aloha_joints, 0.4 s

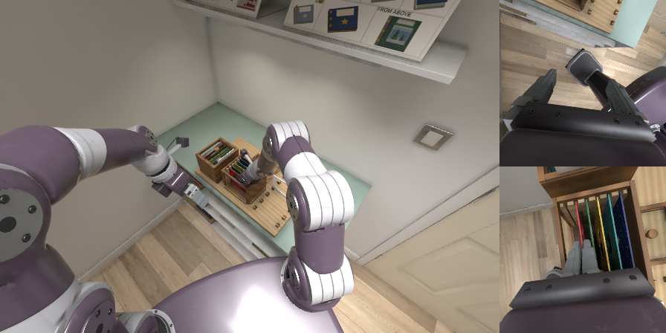R joints 6 32 49 78 113 21 35, 545 -169 961, 49 28 -82, 50 -87 0, 7. L joints -17 9 0 120 20 50 131, 356 36 1211, -3 -27 -96, -80 -58 19, 94. Torso joints 839. Base. Camera 15 -26 1710, 60 -21 -77, -33 -95 0
[-0.300, 0.159, -0.007, 2.102, 0.352, 0.870, 2.290, 1.00, 0.112, 0.567, 0.848, 1.365, 1.964, 0.371, 0.610, 0.08, 0.839, 0.000, 0.000, 0.000]

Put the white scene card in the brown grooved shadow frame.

[-0.300, 0.159, -0.007, 2.102, 0.352, 0.870, 2.290, 1.00, 0.110, 0.556, 0.831, 1.384, 1.949, 0.367, 0.628, 0.09, 0.839, 0.000, 0.000, 0.001]
